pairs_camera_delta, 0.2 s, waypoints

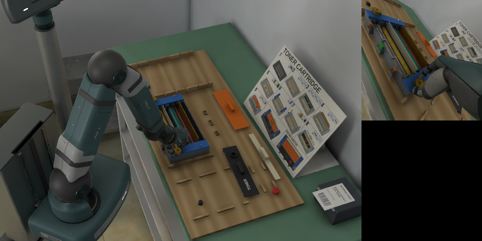R -12 105 1742, 0 69 72, 71 -51 49, 14, tips 15 27 124, 15 67 125, 6 45 71. Base. Camera 1386, 0 -71 -71

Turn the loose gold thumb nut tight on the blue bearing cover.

position x=+0 y=+0 z=+0 rotation rx=+0.0 ry=+0.1 rz=+0.0 grip=+1 thumb thumb_x=-9 thumb_y=+0 thumb_z=+0 index index_x=+8 index_y=+0 index_z=+0 middle middle_x=+0 middle_y=+0 middle_z=+0
